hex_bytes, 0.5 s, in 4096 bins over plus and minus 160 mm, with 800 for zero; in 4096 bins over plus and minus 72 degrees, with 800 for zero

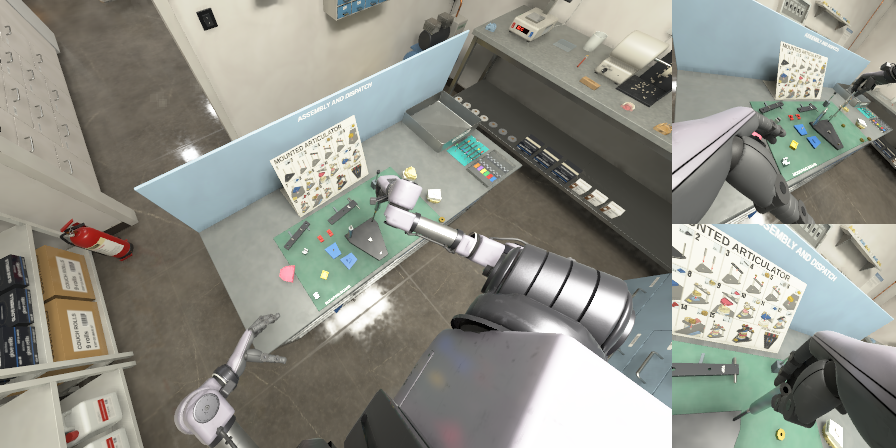R 165 723 430, 0 100 0, -8 0 100, 9, tips 15 35 123, 21 58 125, 5 59 125, -12 43 56, -28 40 51. L -165 718 -37, 82 55 16, 32 -21 -92, 96, tips 15 12 123, 26 -105 124, 5 -106 125, -16 -106 122, -40 -102 103. Base. Head -48 66. Camera 962, 0 91 41, 100 0 0

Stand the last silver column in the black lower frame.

8077F88837C67E4800FFF7F679684080084482580084482C800800800800800800800800800800800800000800800800800800800800800800800800800800800800800800800800800
